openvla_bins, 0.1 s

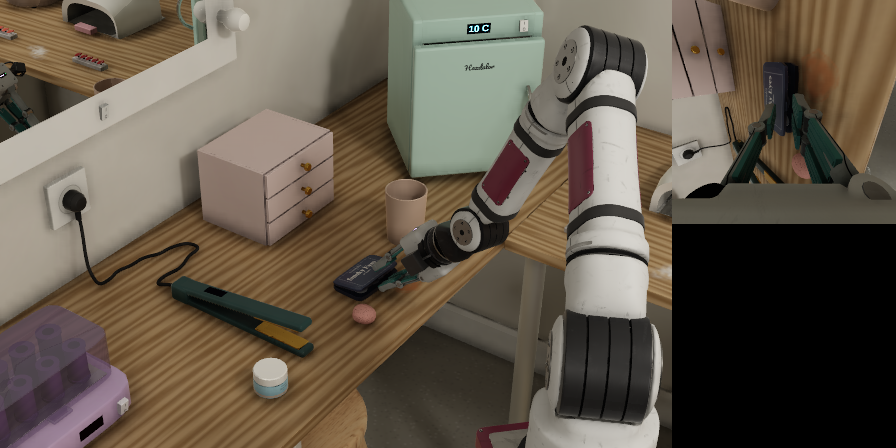R 87 81 1879, -52 31 79, 55 83 4, 21. Camera 1133, -1 -84 -54

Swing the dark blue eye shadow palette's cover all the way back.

127 129 129 131 123 134 44
